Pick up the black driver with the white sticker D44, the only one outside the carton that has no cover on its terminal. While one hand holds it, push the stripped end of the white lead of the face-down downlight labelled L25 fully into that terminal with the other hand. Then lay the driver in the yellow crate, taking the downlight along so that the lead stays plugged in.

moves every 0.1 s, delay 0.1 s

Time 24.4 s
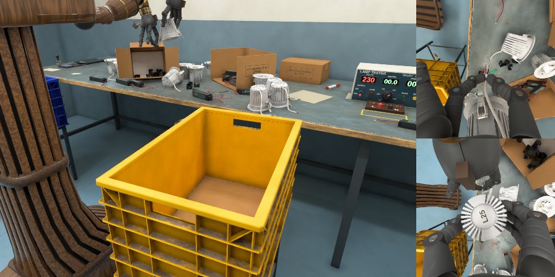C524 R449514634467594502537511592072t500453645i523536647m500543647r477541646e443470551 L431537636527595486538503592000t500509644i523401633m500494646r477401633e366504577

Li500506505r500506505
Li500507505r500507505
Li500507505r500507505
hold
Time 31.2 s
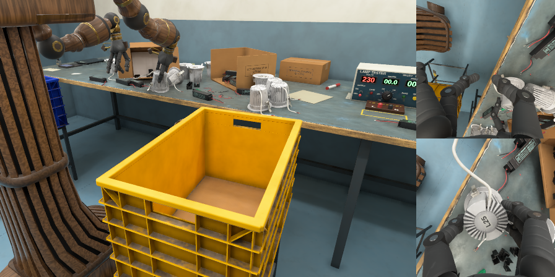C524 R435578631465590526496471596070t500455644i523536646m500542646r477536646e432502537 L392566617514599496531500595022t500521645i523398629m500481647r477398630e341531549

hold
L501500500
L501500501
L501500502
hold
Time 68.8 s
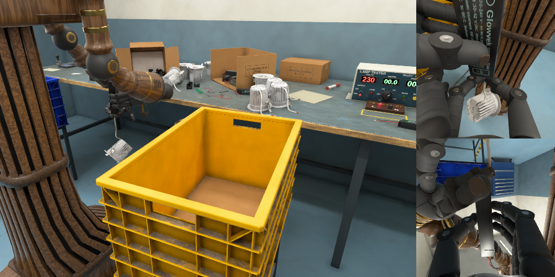C524 R397587552403519516483499401020t500480645i523517646m500517646r477518646e417536476 L393605552504536407400501496000t500508644i523422645m500493647r477420645e351524560

hold
hold
hold
R500500500
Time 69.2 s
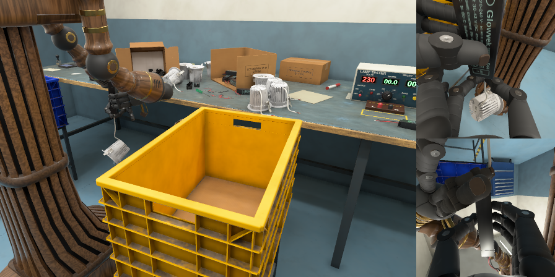C524 R396587552403519516483499401020t500480645i523517646m500517646r477518646e417536476 L393605551505536407400501495000t500508644i523422645m500493647r477420645e350524560

hold
hold
hold
hold
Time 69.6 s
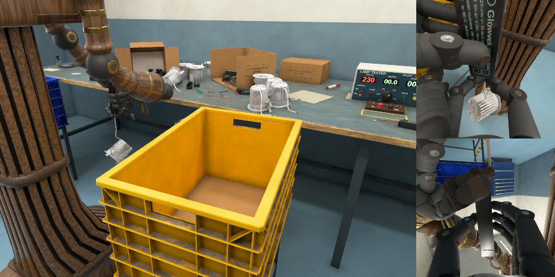C524 R397587552403519517483499401020t500480645i523517646m500517646r477518646e417536476 L393605552504536407400501496000t500508644i523422645m500493647r477420645e351523561

hold
hold
hold
hold
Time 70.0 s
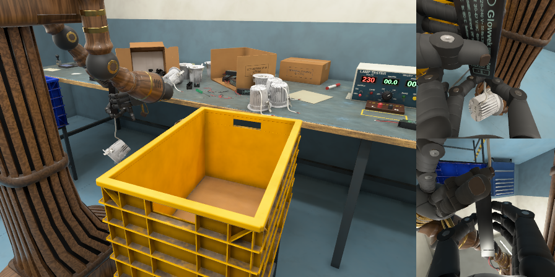C524 R397587552403519517483499401020t500480645i523517646m500517646r477518646e417536476 L393605552504536407400501496000t500508644i523422645m500493647r477420645e351523561

hold
hold
hold
hold
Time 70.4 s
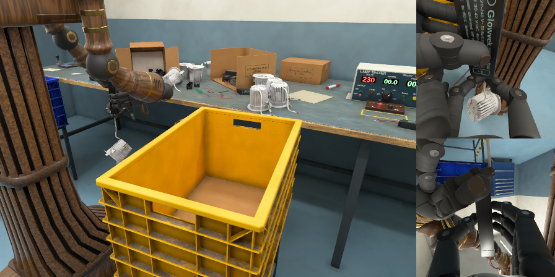C524 R397587552403519517483499401020t500480645i523517646m500517646r477518646e417536476 L393605552504536407400501496000t500508644i523422645m500493647r477420645e351523561

hold
hold
hold
hold
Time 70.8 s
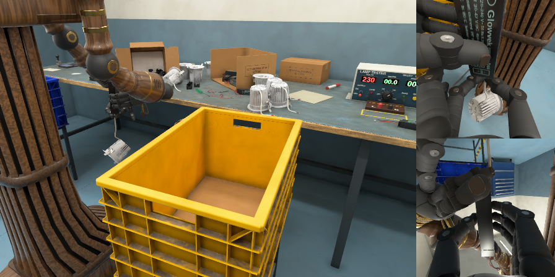C524 R397587552403519517483499401020t500480645i523517646m500517646r477518646e417536476 L393605552504536407400501496000t500508644i523422645m500493647r477420645e351523561

hold
hold
hold
hold
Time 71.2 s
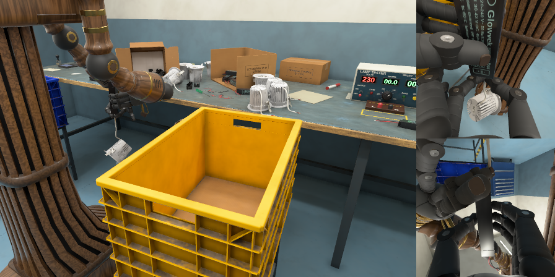C524 R397587552403519517483499401020t500480645i523517646m500517646r477518646e417536476 L393605552504536407400501496000t500508644i523422645m500493647r477420645e351523561

hold
hold
hold
hold
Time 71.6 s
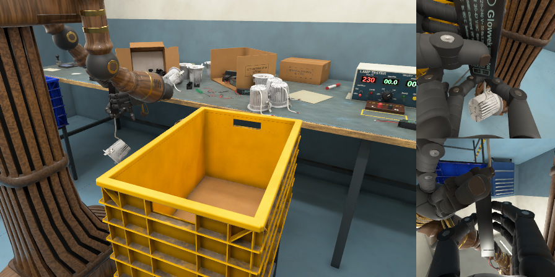C524 R397587552403519517483499401020t500480645i523517646m500517646r477518646e417536476 L393605552504536407400501496000t500508644i523422645m500493647r477420645e351523561

hold
hold
hold
R499501499
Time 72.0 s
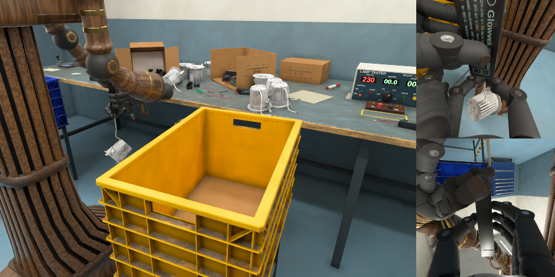C524 R397587552403519517483499401020t500480645i523517646m500517646r477518646e417536476 L393605552504536407400501496000t500508644i523422645m500493647r477420645e351523561

R498502498 L499498500
R498502497
R499502497
hold
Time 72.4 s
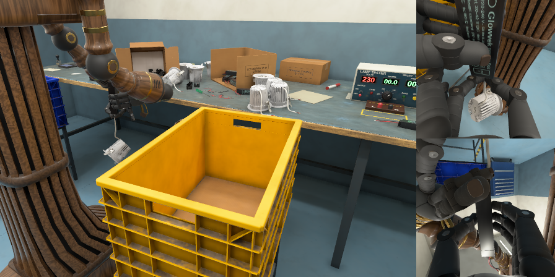C524 R396588551403519517483499401020t500480645i523517646m500517646r477518646e416536475 L393605552504536407400501496000t500508644i523422645m500493647r477420645e350524560

hold
R499502499
hold
hold
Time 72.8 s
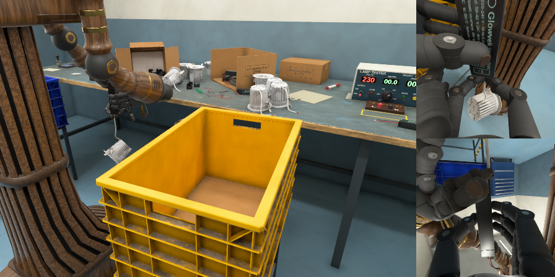C524 R396588551403519517483500401020t500480645i523517646m500517646r477518646e416536475 L393605552504536407400501496000t500508644i523422645m500493647r477420645e350524560

hold
hold
hold
L501497500
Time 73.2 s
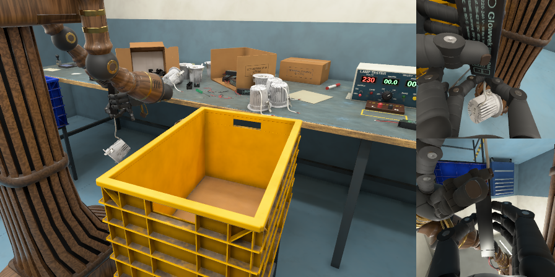C524 R396588551403519516483500401020t500480645i523517646m500517646r477518646e416536475 L393605552504536407400501496000t500508644i523422645m500493647r477420645e350524560

hold
hold
L500498501
hold
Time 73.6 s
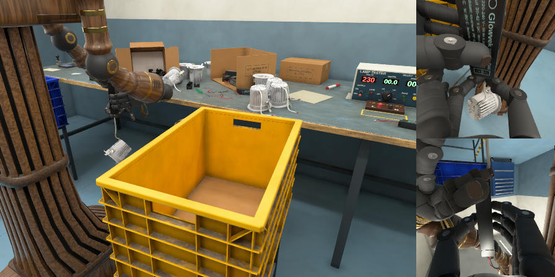C524 R396588551403519516483500401020t500480645i523517646m500517646r477518646e416536475 L393605551504536407400501496000t500508644i523422645m500493647r477420645e350524559

hold
hold
hold
hold
